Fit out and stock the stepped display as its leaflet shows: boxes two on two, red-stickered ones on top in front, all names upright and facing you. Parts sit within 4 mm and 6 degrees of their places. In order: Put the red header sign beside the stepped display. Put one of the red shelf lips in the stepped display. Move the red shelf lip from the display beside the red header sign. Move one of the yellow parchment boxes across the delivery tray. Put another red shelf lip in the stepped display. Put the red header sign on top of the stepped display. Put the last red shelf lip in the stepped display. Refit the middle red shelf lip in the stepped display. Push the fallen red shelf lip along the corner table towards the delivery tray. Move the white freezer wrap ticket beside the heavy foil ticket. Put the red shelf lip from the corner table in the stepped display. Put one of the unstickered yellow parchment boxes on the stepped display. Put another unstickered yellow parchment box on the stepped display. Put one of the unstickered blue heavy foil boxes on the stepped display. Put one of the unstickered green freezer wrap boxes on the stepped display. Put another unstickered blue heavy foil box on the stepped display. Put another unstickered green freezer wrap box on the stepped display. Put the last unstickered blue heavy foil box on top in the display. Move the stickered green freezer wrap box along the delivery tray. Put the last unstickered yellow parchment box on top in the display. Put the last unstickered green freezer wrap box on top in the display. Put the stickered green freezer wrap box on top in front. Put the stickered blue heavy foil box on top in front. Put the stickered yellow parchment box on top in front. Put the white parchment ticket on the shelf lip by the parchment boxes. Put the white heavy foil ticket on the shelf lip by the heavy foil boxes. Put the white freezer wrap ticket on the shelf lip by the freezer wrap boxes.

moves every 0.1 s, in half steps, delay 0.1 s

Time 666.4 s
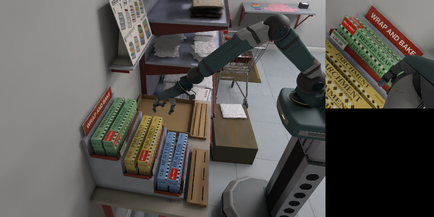C538 R501672462487599497401487502038t515510624i515583625m506544574e609573468

R526502550510498490500
R511500528
R502500512
hold
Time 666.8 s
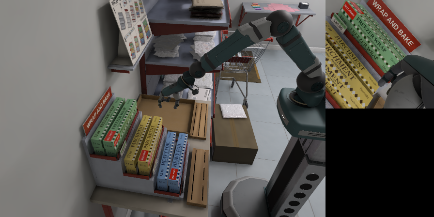C538 R504672469491600501400491501038t515510624i515583625m506544574e611572470

hold
hold
hold
hold
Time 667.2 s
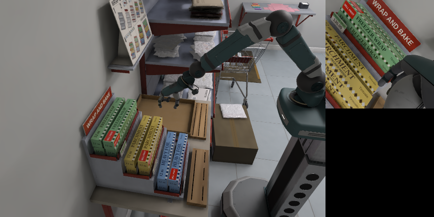C538 R504672469491600501400491501038t515510624i515583625m506544574e610572470

hold
hold
hold
hold
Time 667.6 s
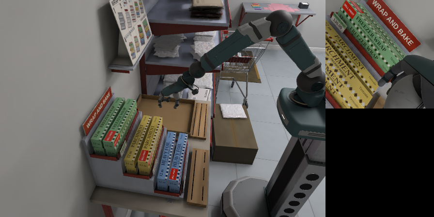C538 R504672469491600501400491501038t515510624i515583625m506544574e610572470

done
